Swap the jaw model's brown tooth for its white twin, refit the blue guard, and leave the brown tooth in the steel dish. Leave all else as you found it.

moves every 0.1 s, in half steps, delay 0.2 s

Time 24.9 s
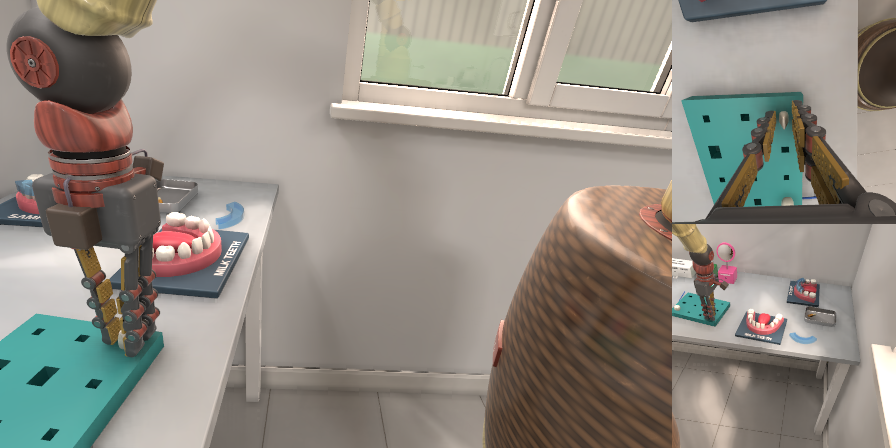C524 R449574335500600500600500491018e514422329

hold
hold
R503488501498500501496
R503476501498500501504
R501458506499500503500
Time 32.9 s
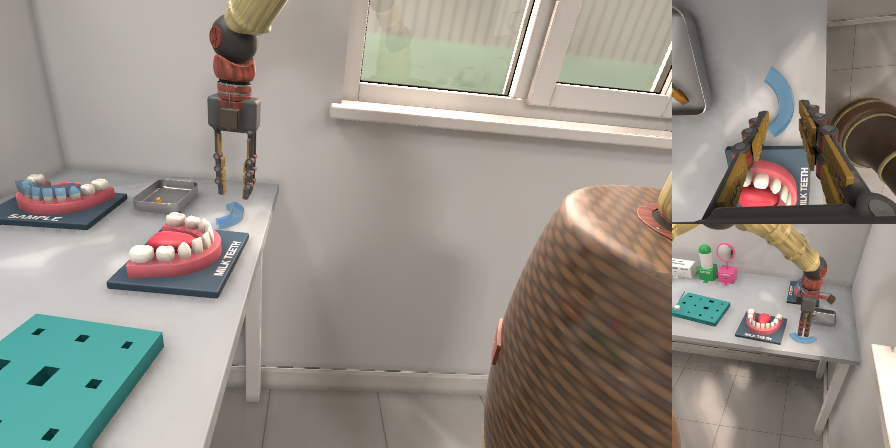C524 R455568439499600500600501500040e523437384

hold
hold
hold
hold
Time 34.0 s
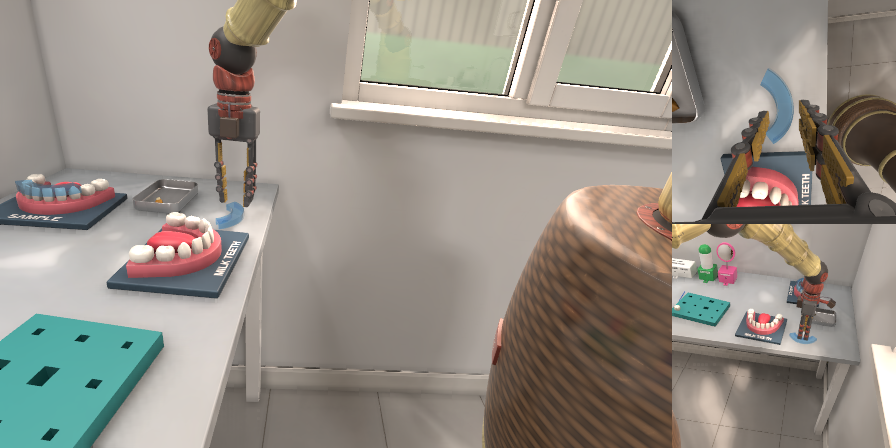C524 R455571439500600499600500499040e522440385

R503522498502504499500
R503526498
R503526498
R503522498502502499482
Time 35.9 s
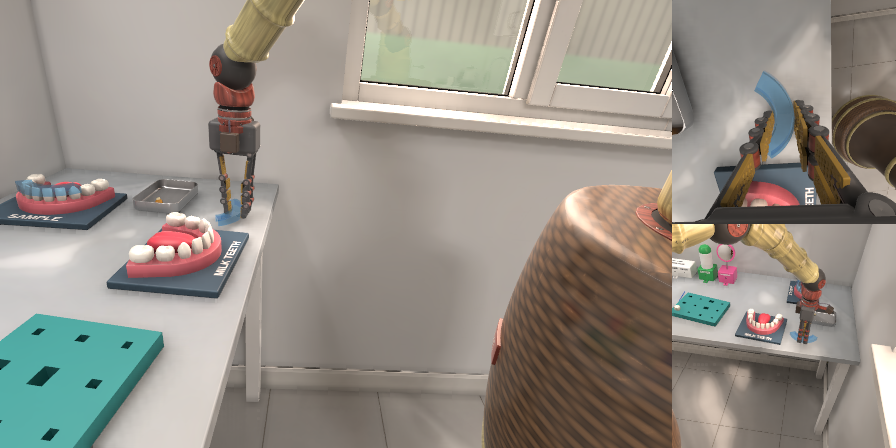C524 R455577439500600501600500497026e521443385

R499428461515500521500
R499446444518500526500
R499460433519498528500
R498478415513498522500
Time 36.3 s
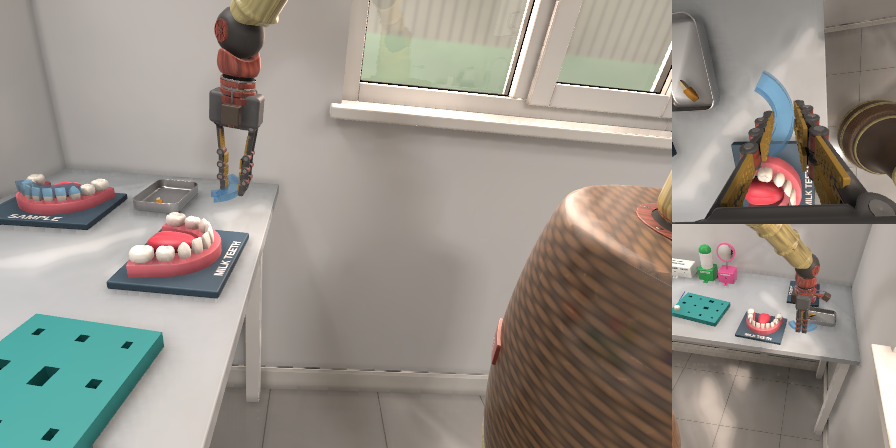C524 R455562434490599508599511497026e527427378

R499488402507498515500
R500496395497498502500
R499498398489498490500
R500502411483498480500
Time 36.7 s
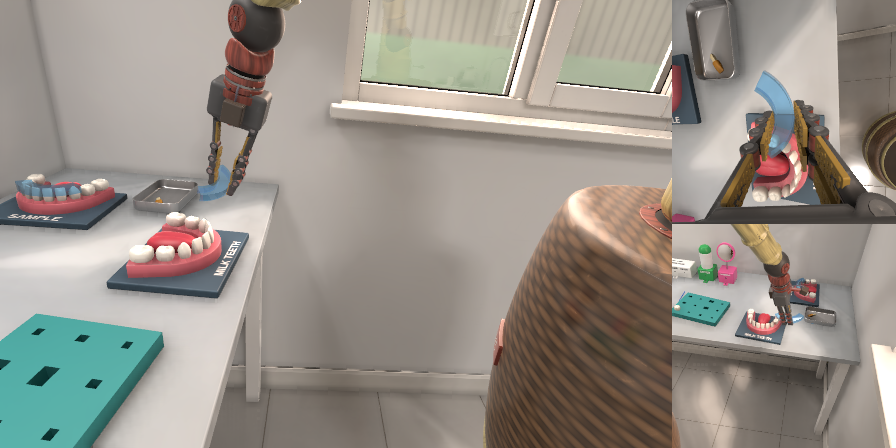C524 R454557418474595518596527500026e532415365

R502504426481498472500
R505508443479500469500
R505508457482500471500
R505510474489500481500
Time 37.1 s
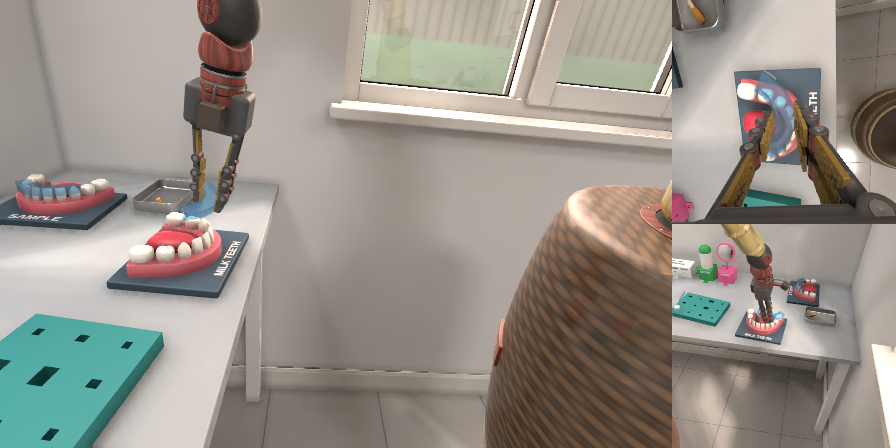C524 R454558398485598509599515499026e529413359

R503508486494500490500
hold
hold
hold
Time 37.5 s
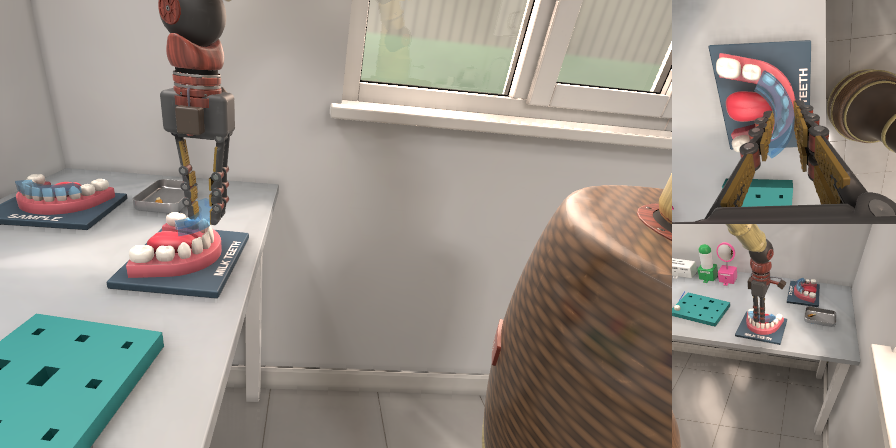C524 R454561392500600501600500498026e523418358

hold
hold
hold
R504498502
hold
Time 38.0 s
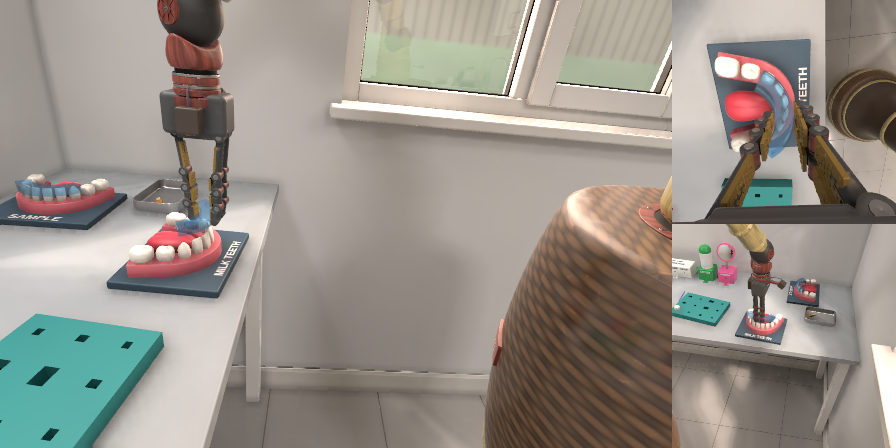C524 R454561392501600500600499498026e522418359

hold
hold
R503502501
R503508501
R504516502501500502500
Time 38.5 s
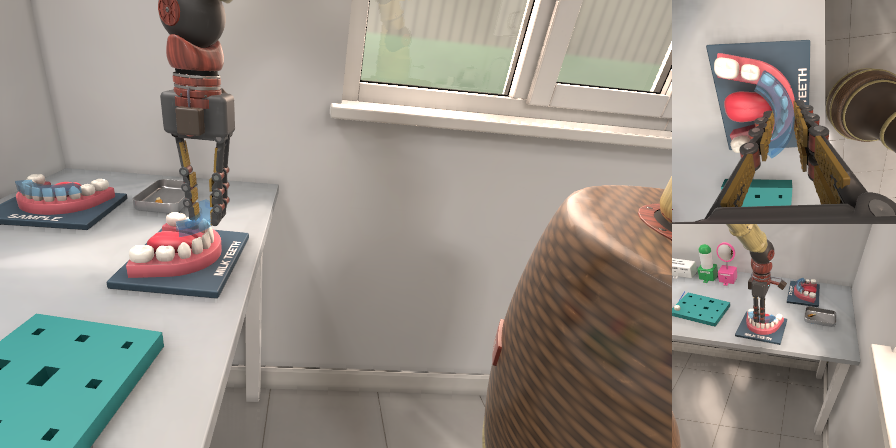C524 R455561392501600500600499498026e522418359

R504518502
R503518501
R502514499
R502510499
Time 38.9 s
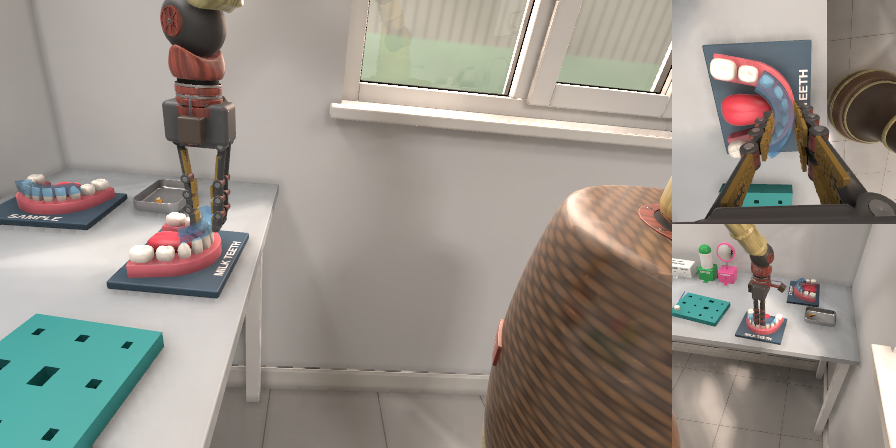C524 R455564392500600500600500498026e522420359

R503506501
hold
R503498501
hold
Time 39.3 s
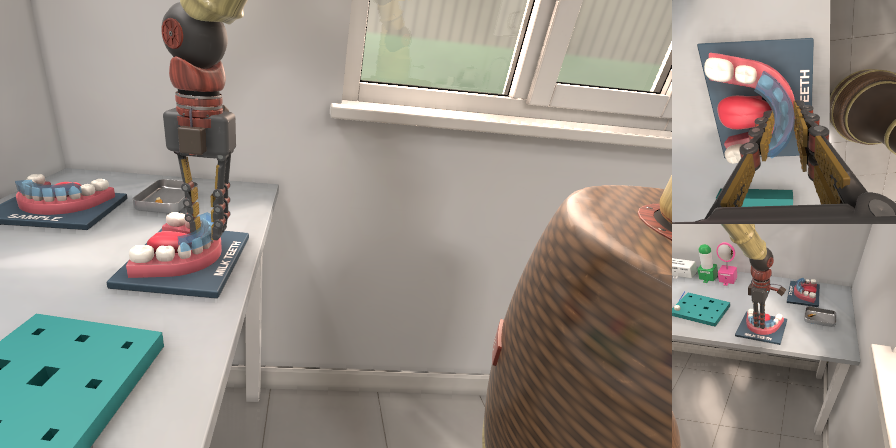C524 R455567392500600501600500498026e520422360

hold
R503496501498500501512
hold
hold
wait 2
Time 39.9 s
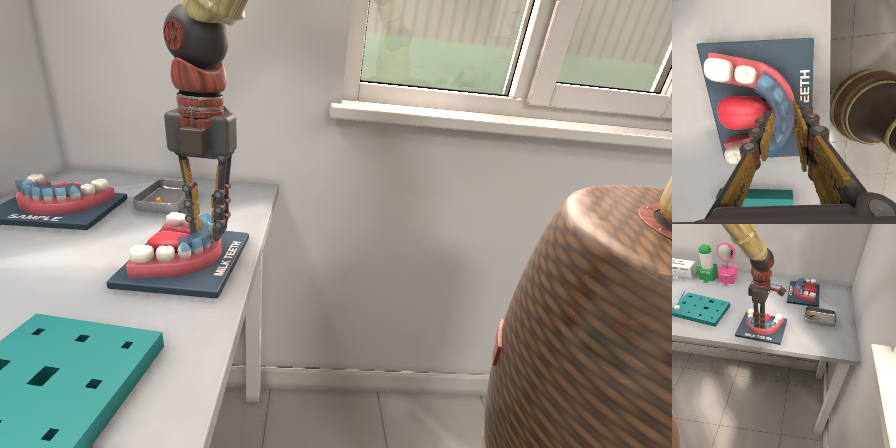C524 R455568392500600500600500498027e521422360

hold
R503492501
R503484501
R503468501502500503500
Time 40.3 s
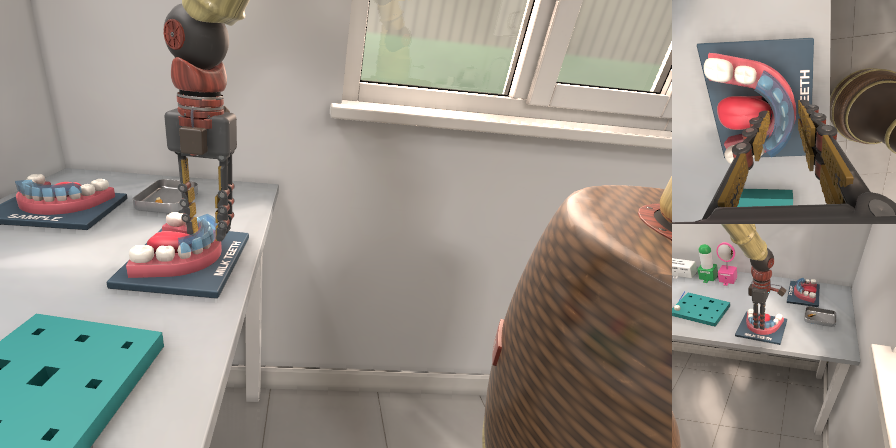C524 R455567392500600500600500498038e521422360

R506450499504500507500
R510432497506500513532
R513420494511500522500
R515414493515500528500
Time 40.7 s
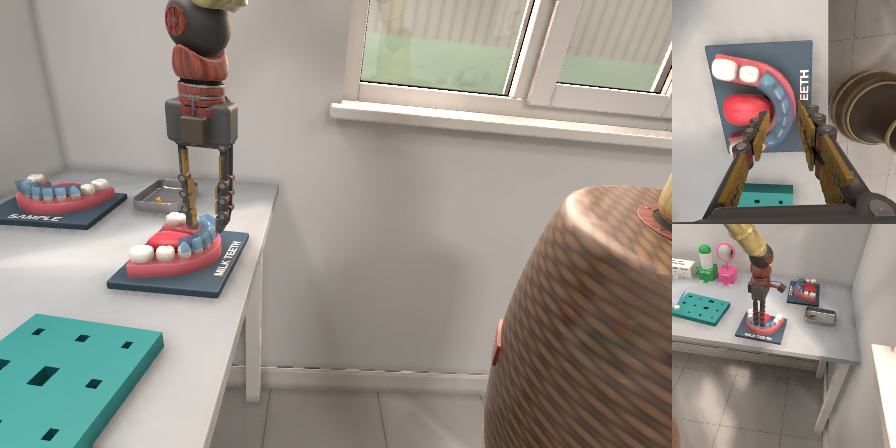C524 R455562392497600501600503498038e524418359

R515412493514500531500
R514424496511500526500
R509446499509500518500
R504470500506500510500
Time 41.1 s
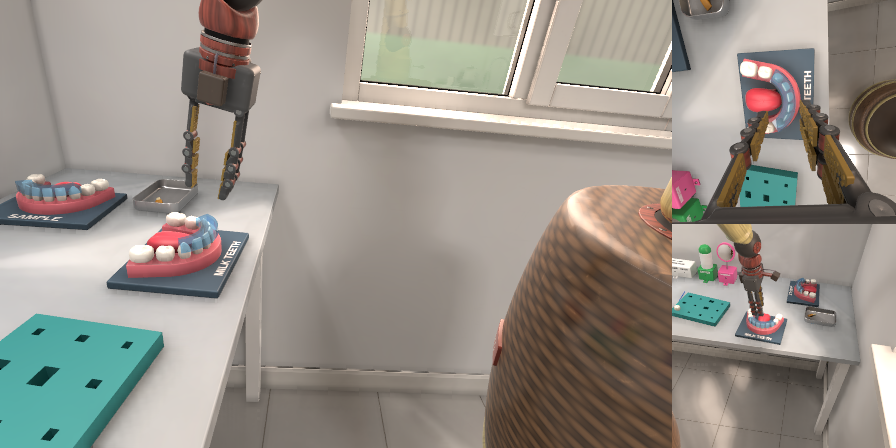C524 R458545391478597510598522500046e538402351

hold
R503494501
hold
hold
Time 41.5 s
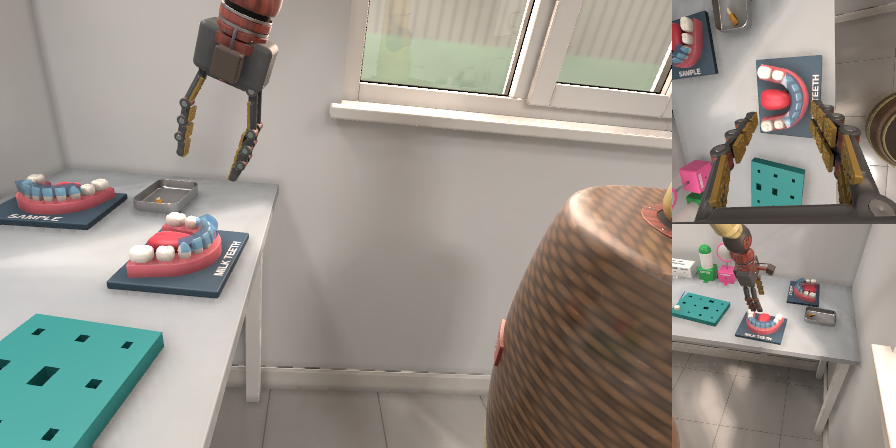C524 R458537391469594515595531501071e545397348

hold
hold
hold
R503496501
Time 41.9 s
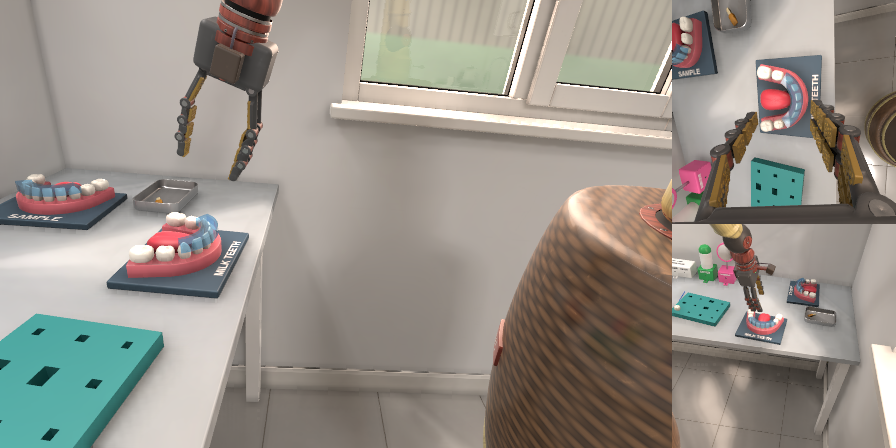C524 R459537391470594515595531501071e545397348

hold
hold
hold
hold
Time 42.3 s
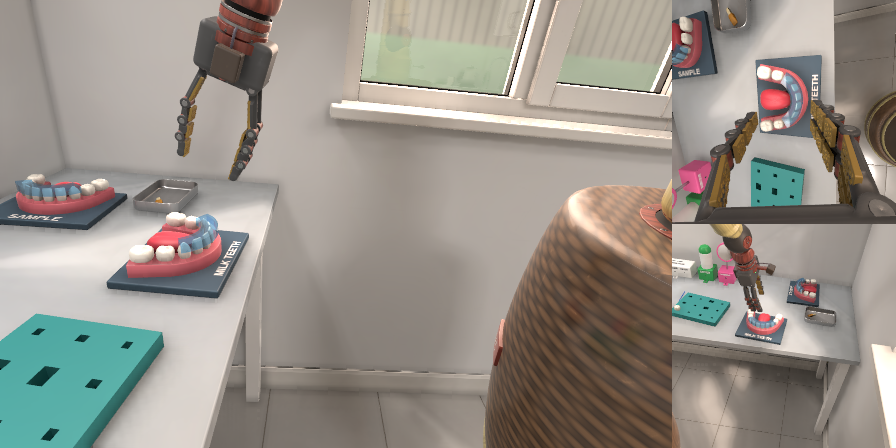C524 R459537391470594515595531501071e545397348

hold
hold
hold
hold
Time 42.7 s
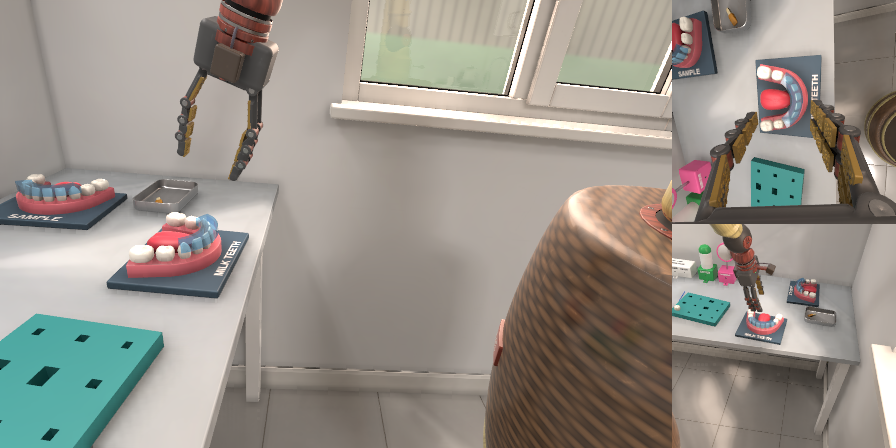C524 R459537391470594515595531501071e545397348

done
